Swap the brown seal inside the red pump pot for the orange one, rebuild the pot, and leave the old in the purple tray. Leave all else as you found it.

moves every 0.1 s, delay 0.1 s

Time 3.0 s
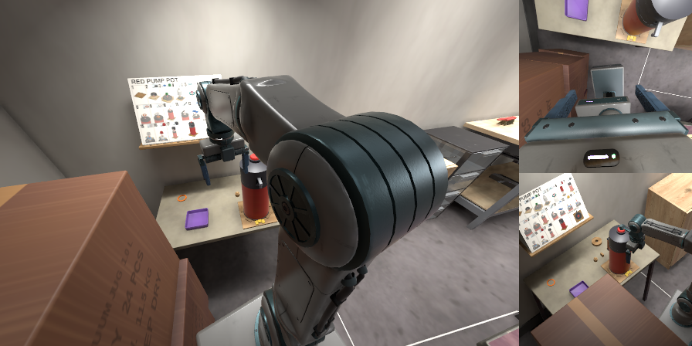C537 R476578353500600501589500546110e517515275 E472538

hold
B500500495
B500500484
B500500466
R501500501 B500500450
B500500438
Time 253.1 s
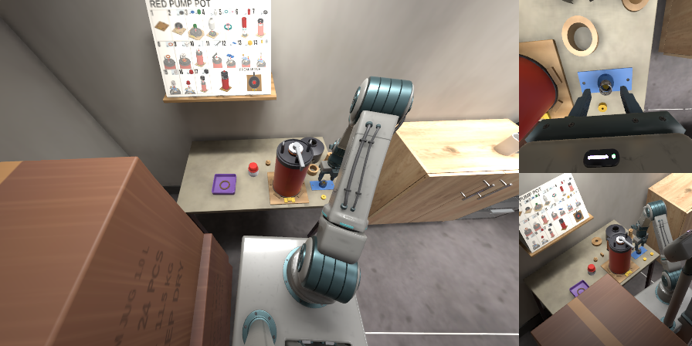C553 R587680376500600500600500505054e566547337 E502554

R500508500
R500516500
R500522500
R500523500
R500521500
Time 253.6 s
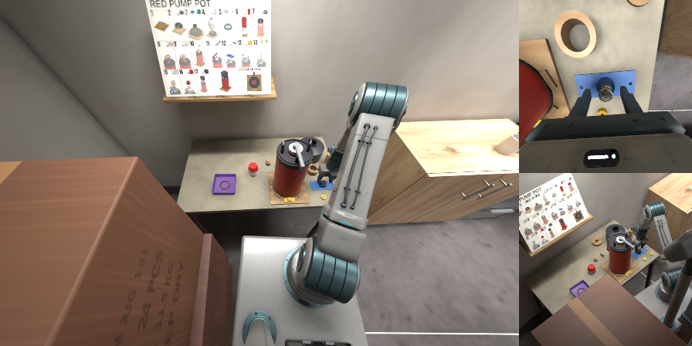C553 R587689376500600500600500505054e568553340 E502554

R500516500
R500509500
hold
hold
R500499500500500500478
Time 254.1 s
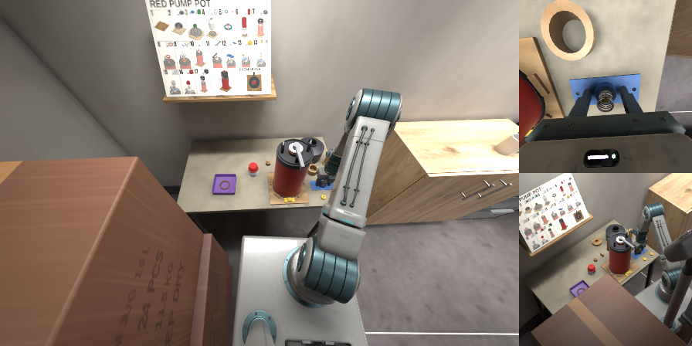C553 R587693376500600500600500505054e569556342 E502554

hold
hold
hold
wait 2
R500488500
R500474500
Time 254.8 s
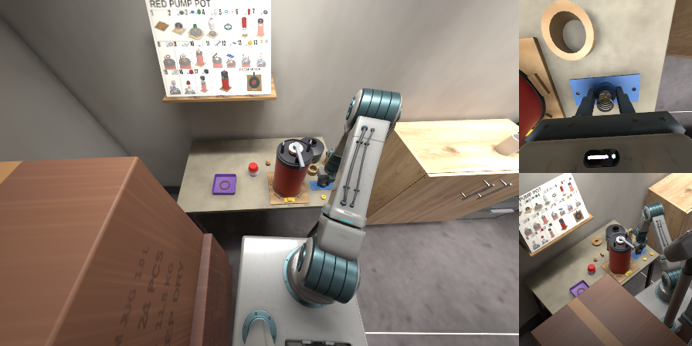C553 R587691376500600500600500505038e568555341 E502554

R499459500
R497451500
R496446501500500500500
R495445502
R494445503
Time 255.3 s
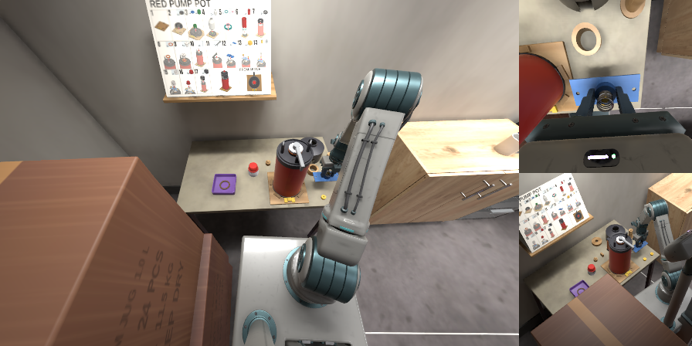C553 R586666377500600501600500505038e561538330 E502554

R493445503
R494445503
R495445503500499500500
R495445502
R495445501
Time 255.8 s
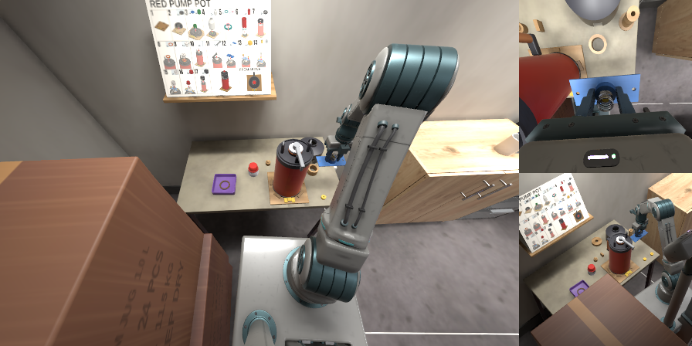C553 R583637378500600501600500505038e554524315 E502554

R493445500
R491446500
R486448498
R478451497499499500500
R468457496
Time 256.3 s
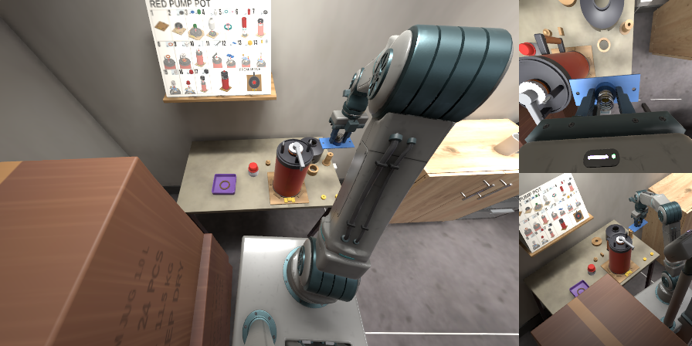C553 R576609377500600501600500506038e548517301 E502554

R459466496
R452476496
R448484496
R447494496
R449501497
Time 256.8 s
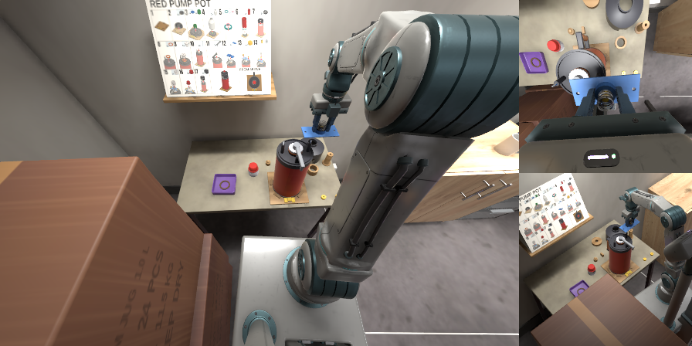C553 R551597375500600500600500506038e541513292 E502554

R459508498
R472513499
R487518499
R496519500
R500512500
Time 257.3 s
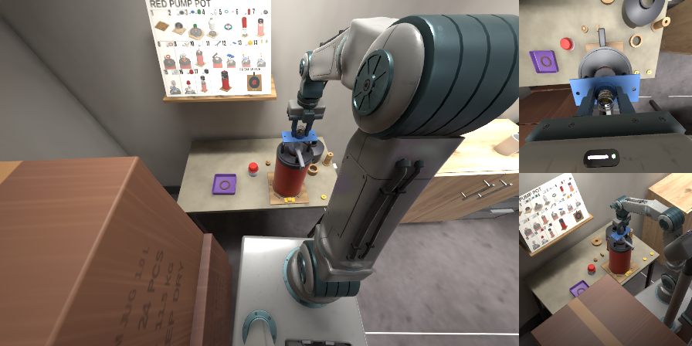C553 R538605375500600500600500506038e539514293 E502554

R500504500
R500500500
hold
hold
R500502501500499500500
R500503501
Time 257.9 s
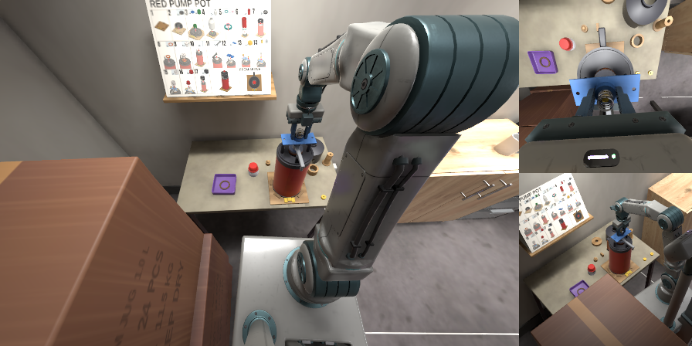C553 R538606375500600500600500506038e539514294 E502554

R500505501
R500505500
R500505500
R500505500
R500505500
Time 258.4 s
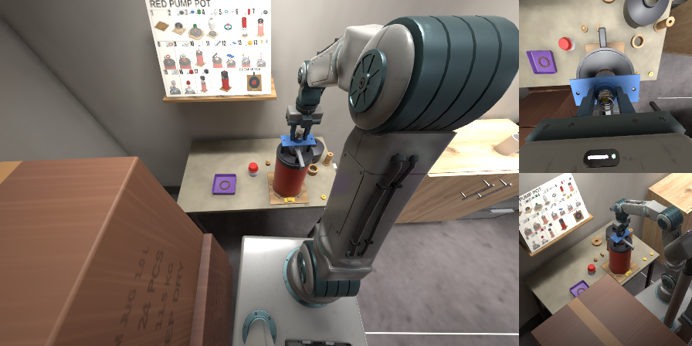C553 R538608375500600500600500507038e539514295 E502554

R500505500
R500505500
R500505500
R500504500
R500504500
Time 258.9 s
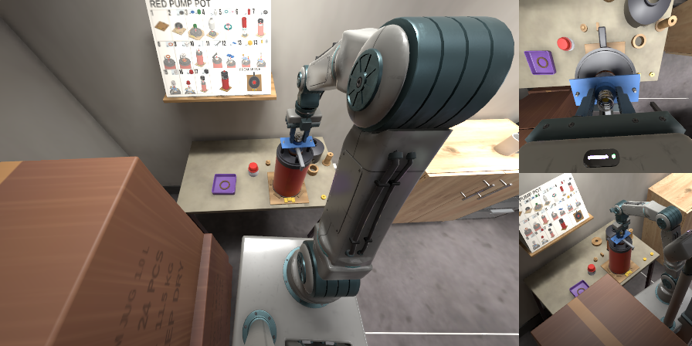C553 R538611375500600500600500507038e539515296 E502554

R500505500
R500505500
R500500500
hold
hold
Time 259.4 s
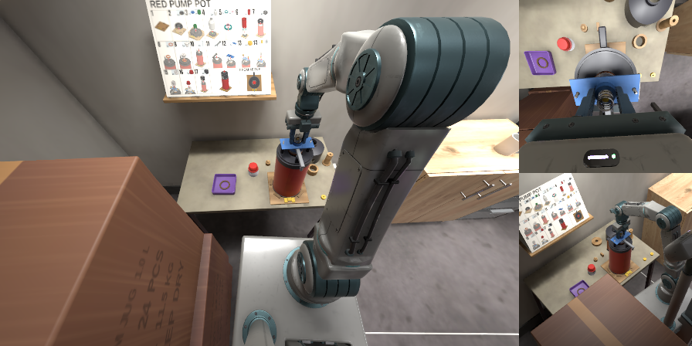C553 R538612375500600500600500507038e539515296 E502554

hold
hold
hold
R501500500500500500516
hold
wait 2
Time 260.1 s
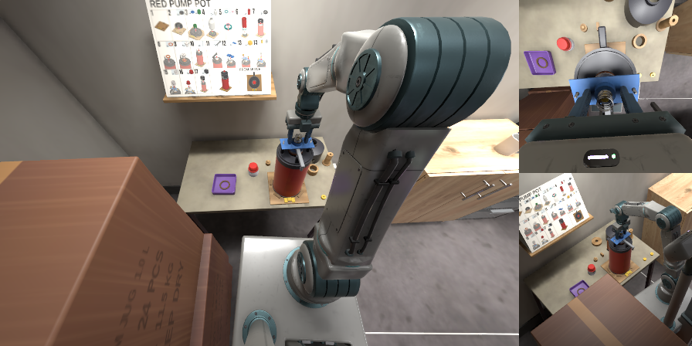C553 R538612375500600500600500507054e539515296 E502554

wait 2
R500487500
R500474500
R500465500
R501465500
R506473499500501500500
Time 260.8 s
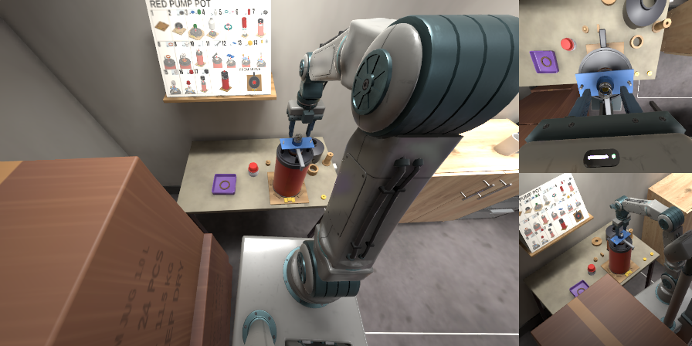C553 R538599375500600500600500507054e539513292 E502554

R514485497500502500500
R529496494500504500500
R543503491500507500496
R550511489500509500500
R550520489500510500500
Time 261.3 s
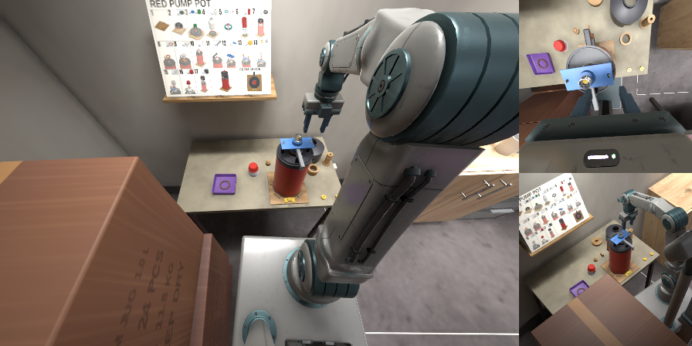C553 R555597371500600501600500497050e542512289 E502554

R546530490500512500500
R541537490500513500494
R534544491500514499500
R528548493500515499497
R523551494500515500500
